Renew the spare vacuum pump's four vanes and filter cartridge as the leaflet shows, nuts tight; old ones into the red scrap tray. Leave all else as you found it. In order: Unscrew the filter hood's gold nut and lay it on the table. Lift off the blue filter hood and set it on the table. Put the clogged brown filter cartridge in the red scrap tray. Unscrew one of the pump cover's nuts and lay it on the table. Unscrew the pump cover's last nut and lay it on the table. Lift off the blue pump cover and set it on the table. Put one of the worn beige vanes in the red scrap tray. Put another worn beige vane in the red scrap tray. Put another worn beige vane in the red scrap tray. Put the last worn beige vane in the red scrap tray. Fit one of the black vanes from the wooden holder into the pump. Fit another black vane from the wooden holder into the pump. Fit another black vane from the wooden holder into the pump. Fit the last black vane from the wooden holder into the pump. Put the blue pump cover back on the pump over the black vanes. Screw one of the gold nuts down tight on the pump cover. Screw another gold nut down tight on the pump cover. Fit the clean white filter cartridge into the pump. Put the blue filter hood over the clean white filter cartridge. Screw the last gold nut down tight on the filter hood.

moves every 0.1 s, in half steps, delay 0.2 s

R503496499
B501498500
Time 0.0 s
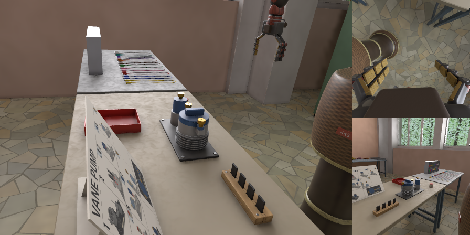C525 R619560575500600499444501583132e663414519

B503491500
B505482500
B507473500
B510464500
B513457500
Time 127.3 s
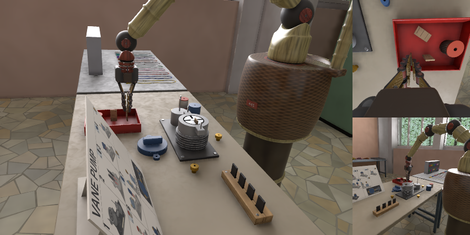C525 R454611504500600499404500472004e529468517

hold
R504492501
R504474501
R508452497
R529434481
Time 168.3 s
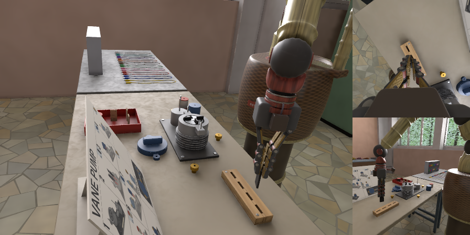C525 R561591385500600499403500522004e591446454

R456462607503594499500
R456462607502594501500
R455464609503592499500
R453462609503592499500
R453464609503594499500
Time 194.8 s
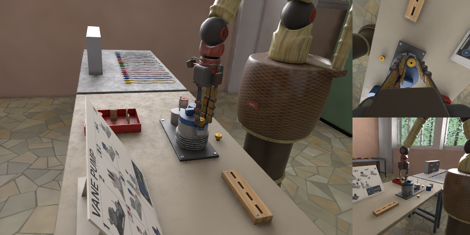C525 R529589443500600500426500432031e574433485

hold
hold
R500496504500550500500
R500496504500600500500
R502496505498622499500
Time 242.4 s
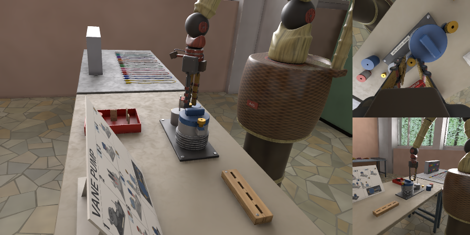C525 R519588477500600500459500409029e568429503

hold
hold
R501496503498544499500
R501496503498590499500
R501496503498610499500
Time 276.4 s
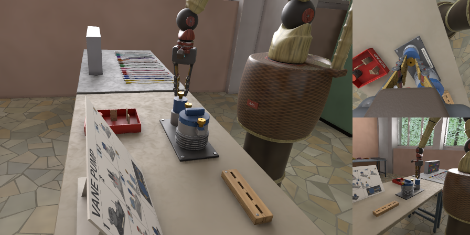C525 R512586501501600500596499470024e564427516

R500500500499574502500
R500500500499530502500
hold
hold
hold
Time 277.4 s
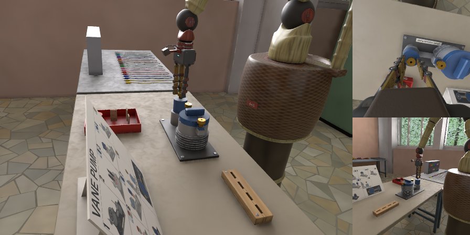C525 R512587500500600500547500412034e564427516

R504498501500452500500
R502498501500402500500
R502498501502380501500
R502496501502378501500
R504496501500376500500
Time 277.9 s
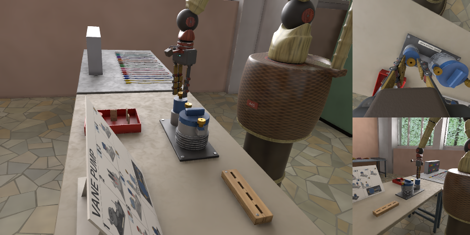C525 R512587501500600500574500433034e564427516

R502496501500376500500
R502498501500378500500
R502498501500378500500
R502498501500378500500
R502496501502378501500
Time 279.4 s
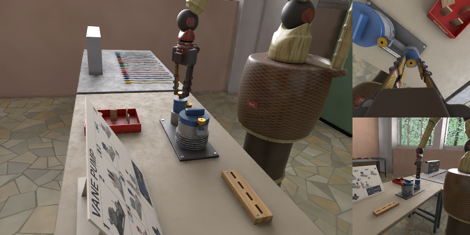C525 R512587501500600500412500548034e565427516

R502498501500428500500
R502496501502472501500
hold
R503496499500500500500
hold
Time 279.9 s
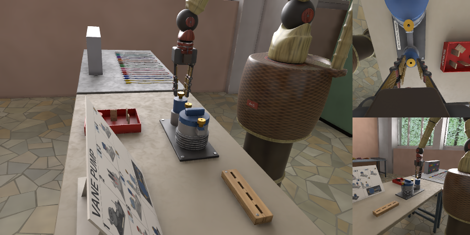C525 R512587501500600500404500473030e564427516

hold
hold
hold
R503498499500550500500
R503498499500600500500
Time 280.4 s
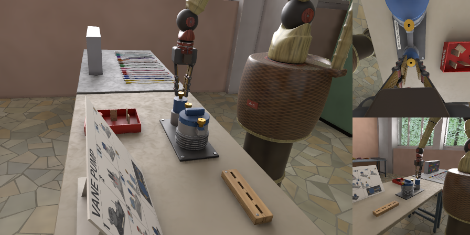C525 R512587501500600500404500473024e564427516

R503498499497622501500
R503498499497624501500
R503498499498624499500
R503496499498624499500
R503496499498624499500
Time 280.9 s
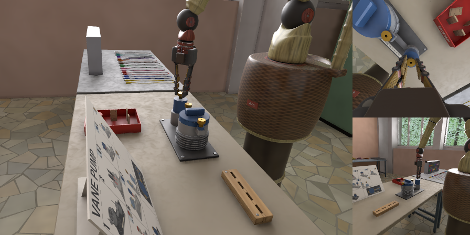C525 R512587501500600500413500550024e564427516

R501496498498624499500
R501496498497624501500
R501496498497624501500
R501496498497624501500
R501496498497624501500
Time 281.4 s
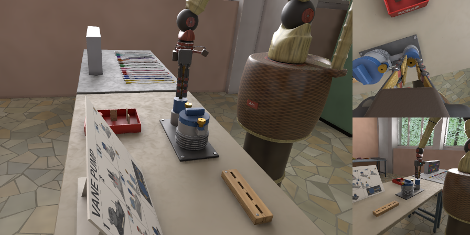C525 R512587501500600501507499600024e564427516

R501496498497624501500
R501496498497624501500
R500496500497624501500
R500496500497624501500
R500496500499624502500
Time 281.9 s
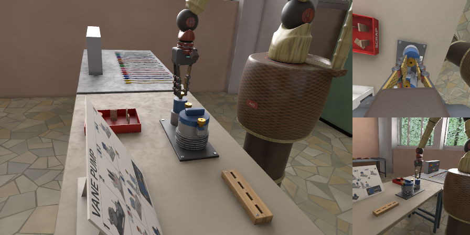C525 R512587501501600501593499537024e564427515

R500496500499624502500
R500496500499622502500
R500496500499612502510
R500496500499572502500
R500496500499528502500
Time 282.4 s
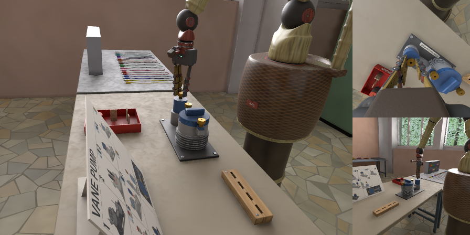C525 R512587501501600500573499431024e564427516

R500496500499506502500
R502496501
hold
hold
hold
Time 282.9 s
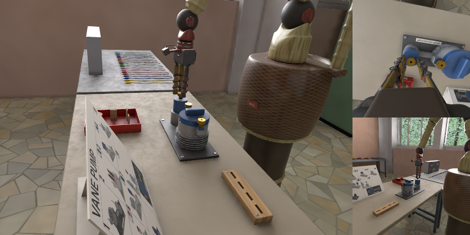C525 R512587500500600500546500411034e564427516

hold
R502498501500450500500
R502498501502400501500
R502496501502378501500
R502496501502378501500
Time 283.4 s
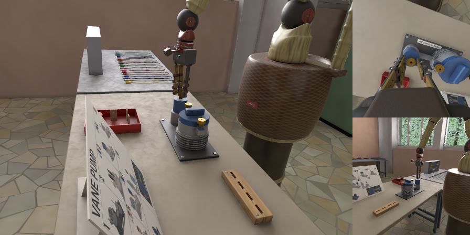C525 R512587501500600499566500425034e564427516

R502496501500378500500
R504498501500378500500
R502498501500378500500
R502498501502378501500
R502496501502378501500
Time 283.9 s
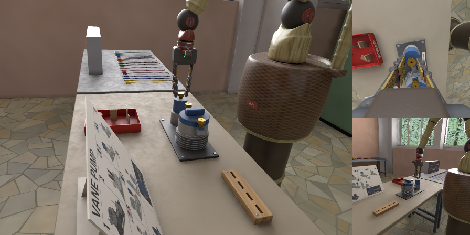C525 R512587501500600500596500528034e564427516

R504496501502378501500
R502496501500378500500
R502498501500376500500
R502498501500376500500
R502498501502378501500
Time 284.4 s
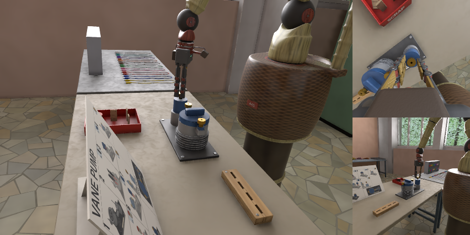C525 R512587501500600500517500599034e564427516

R502496501502378501500
R502496501502378501500
R502496501500378500500
R503496499500378500500
R502498501500378500500
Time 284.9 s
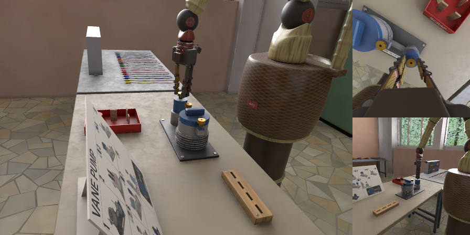C525 R512587501500600500425500566034e564427516

R502498501502378501500
R504498501502378501500
R503496499499388502466
R502496501499428502500
R502496501500472500500
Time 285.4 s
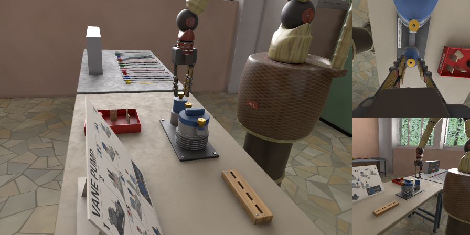C525 R512587501500600500413500451034e564427516

R502496501500494500500
R502498501
hold
hold
hold
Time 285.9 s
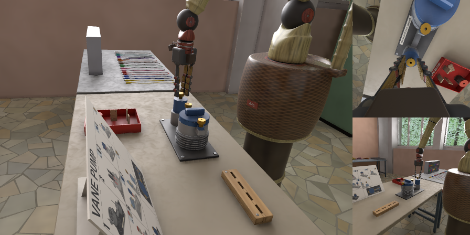C525 R512587501500600500425500433032e564427516

hold
R502496501500550500500
R502496501500600500500
R502496501498622499500
R502496501498622499500
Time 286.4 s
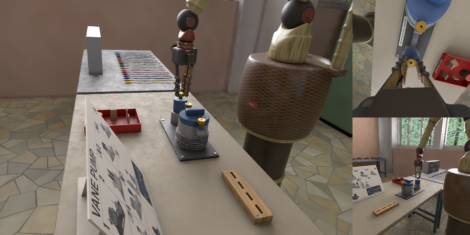C525 R512587501500600500411500453024e564427516

R503496499498622499500
R503496499498622499500
R503496499498622499500
R503496499498622499500
R503496499498624499500
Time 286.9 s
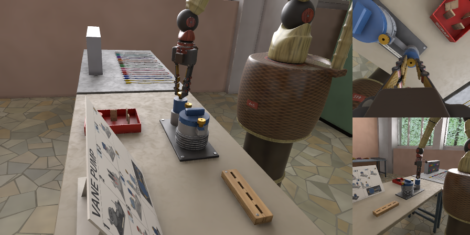C525 R512587501500600500420500559024e564427516

R503496499498624499500
R501496498497622501500
R501496498497622501500
R501496498497622501500
R501494498497622501500
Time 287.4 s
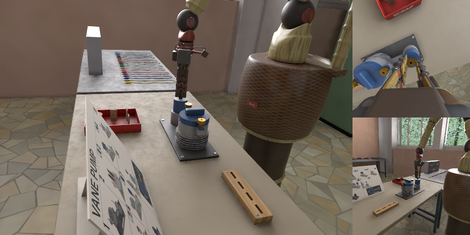C525 R512587501500600501519499598024e564427515

R501494498497622501500
R501494498497624501500
R501494498497624503500
R501494498499622504500
R500494500499622502500
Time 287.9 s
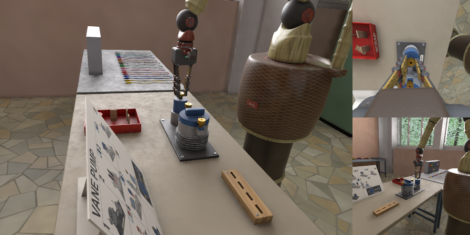C525 R512587501501600500597499525024e564427515

R500494500499622502500
R500494500499622502500
R500494500499614502510
R500494500499572502500
R500494500499528502500
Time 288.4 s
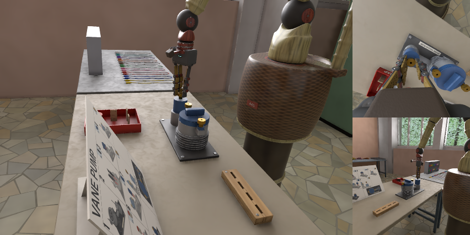C525 R512587501501600500565500424024e564427516

hold
hold
hold
hold
R504498501500500500500
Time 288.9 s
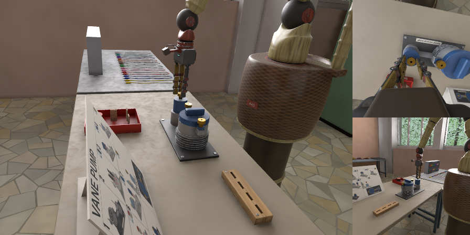C525 R512587501500600500547500412034e564427516

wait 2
R502498501500452500500
R502498501500404500500
R502498501502384501500
R504496501502384501500
R504496500500384500500
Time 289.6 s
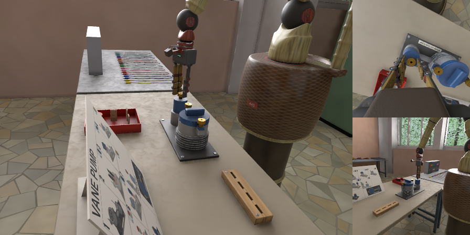C525 R512587501500600500574500432034e564427516

R502496501500384500500
R502498501500382500500
R502498501500382500500
R502496501502384501500
R502496501502384501500
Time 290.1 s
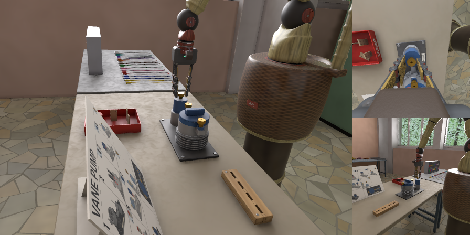C525 R512587501500600500595500532034e564427516

R502496501500384500500
R502498501500382500500
R502498501500382500500
R502498501502384501500
R502496501502384501500
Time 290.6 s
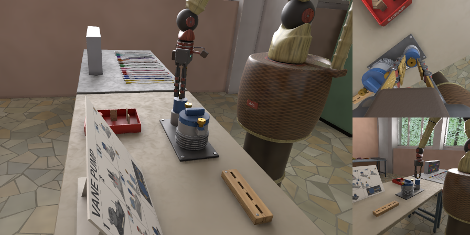C525 R512587501500600500517500599034e564427516

R502496501500382500500
R502496501500382500500
R502498501500384500500
R502496501502384501500
R502496501501384503500
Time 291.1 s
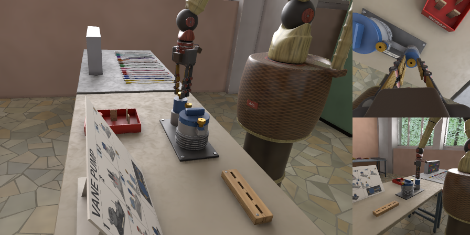C525 R512587501500600500428500569034e564427516

R502496501499384502500
R504498501500384500500
R502498501502384501500
R502498501502392501466
R503496499500430500500
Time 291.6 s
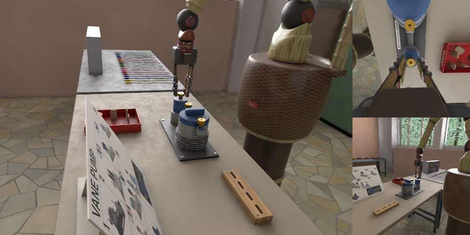C525 R512587501500600500408500460034e564427516

R503496499500472500500
hold
hold
hold
hold
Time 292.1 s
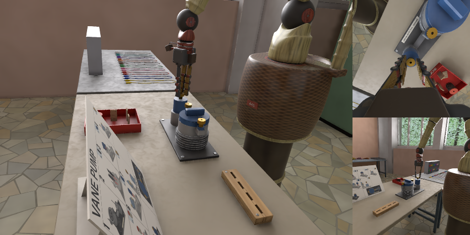C525 R512587500500600500441500419029e564427516

hold
hold
R502496501500546500500
R502496501498592499500
R502496501498612499500
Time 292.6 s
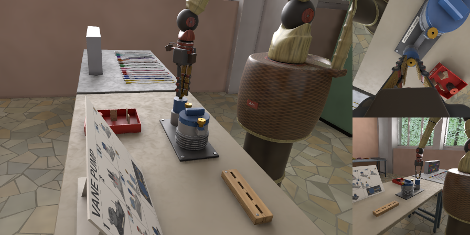C525 R512587501500600500441500419024e564427516

R503496499499612502500
R503496499499612502500
R503496499498612499500
R503496499497612501500
R503496499497612501500
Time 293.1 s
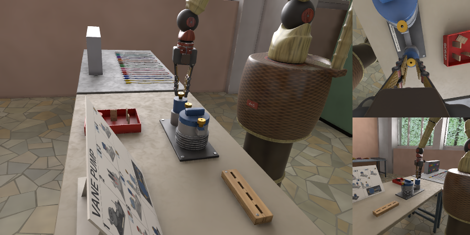C525 R512587501500600501400500501024e564427515

R501496498498612499500
R501496498498612499500
R501496498498612499500
R501496498497612501500
R501496498497612501500
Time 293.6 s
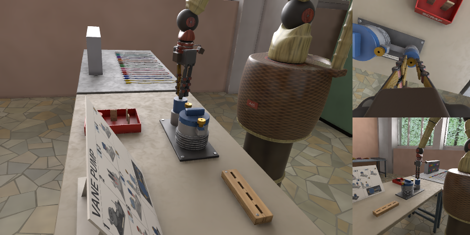C525 R512587501500600500449500586024e564427516

R501496498497612501500
R501496498498612499500
R501496498497612501500
R501496498497614501500
R500496500497614501500
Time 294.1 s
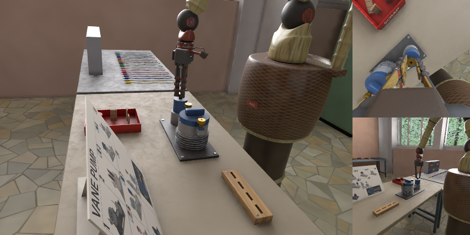C525 R512587501500600501547499588024e564427515

R500496500497612501500
R500496500499612502500
R499496502500614500500
R501496503500616500500
R500496500499616502500
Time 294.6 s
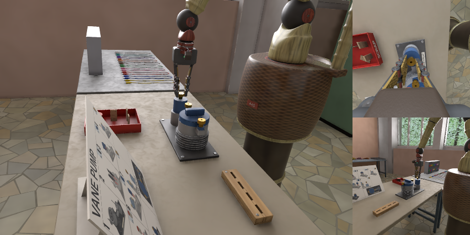C525 R512587500500600500599500516024e564427516

R500496500499606502500
R502496501500568500500
R504496501500528500500
hold
hold
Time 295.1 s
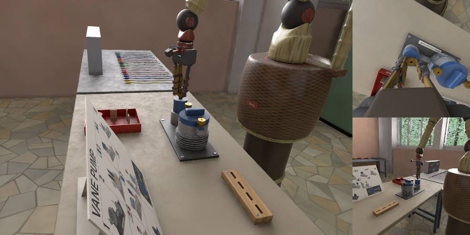C525 R512587501500600500567500425026e564427516

R502496501500510500500
R502496501500520500500
R502496501500516500500
hold
hold
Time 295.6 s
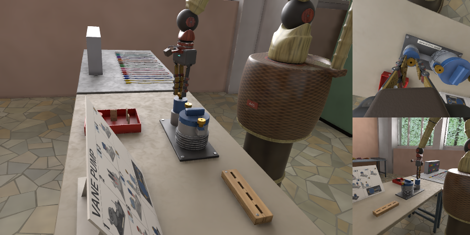C525 R512587501500600500558500419024e564427516

R500496500499502502519
hold
hold
hold
hold
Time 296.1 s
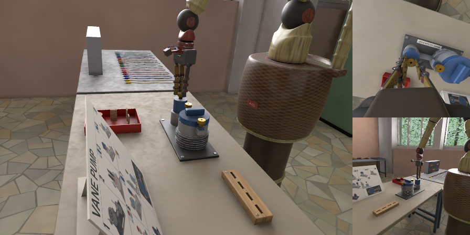C525 R512587501500600500556500417024e564427516

hold
hold
hold
R504494501
R504478501
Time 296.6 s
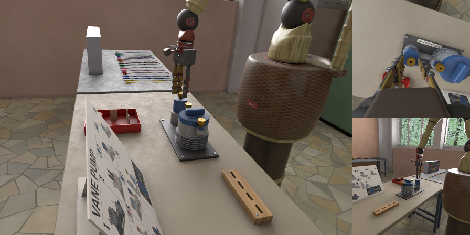C525 R512587501500600500556500417043e564427516

R504458501500500500540
R506434502500500500540
R514416503500500500540
R533410509501500498540
R553414514501500498540
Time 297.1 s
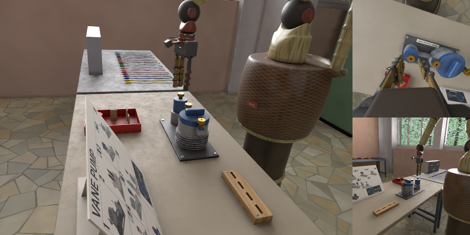C525 R512577501499600500556500417045e570422517

R568426518500500500540
R572438519500500500540
R562452518501500498540
R542466512501500498540
R521482506501500498540
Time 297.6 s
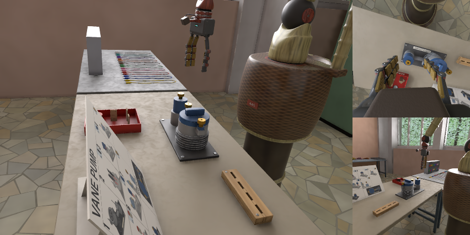C525 R527557505499600500556500417085e592408523

R507494503501500498534
hold
hold
hold
hold
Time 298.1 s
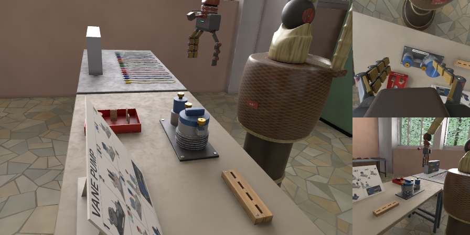C525 R531554506499600500556500417124e598406525

hold
hold
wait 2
R503496503
hold
hold
